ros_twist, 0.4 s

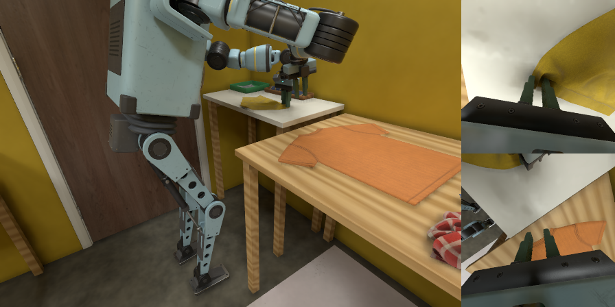R 447 -233 902, 18 1 -98, 92 -35 16, 23. L 518 -83 817, 0 0 -100, 1 100 0, 16. Base. Camera -293 -889 1127, 46 77 -44, 84 -54 -6

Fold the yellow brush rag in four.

right_twist: {linear: {x: 0.000, y: 0.000, z: 0.000}, angular: {x: 0.00, y: 0.00, z: 0.00}}
right_gripper: {position: 0.023}
left_twist: {linear: {x: -0.002, y: -0.013, z: 0.008}, angular: {x: -0.01, y: -0.05, z: 0.00}}
left_gripper: {position: 0.020}
cmd_vel: {linear: {x: 0.000, y: 0.000}, angular: {z: 0.000}}
